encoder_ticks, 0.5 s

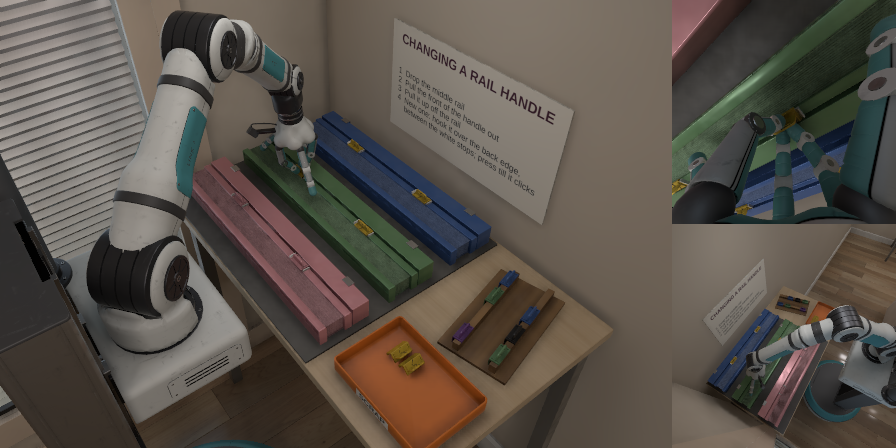R joints -38 48 84 -4 44 41, 567 386 21, 9 1 -100, 100 1 9, 4, tips 0 -11 147, 113 -36 129, 7 8 148, -5 5 150, -110 -35 132. Torso joints 749. Base. Camera -37 -654 942, 41 60 -68, 81 -58 -3
1612,2595,2999,2001,2549,2509,4,0,-11,147,113,-36,129,7,8,148,-5,5,150,-110,-35,132,749,0,0,2048

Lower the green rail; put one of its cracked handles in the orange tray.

1611,2600,2997,2003,2549,2509,36,0,26,116,105,-34,135,-14,-20,119,16,-23,119,-103,-34,137,749,0,0,2048
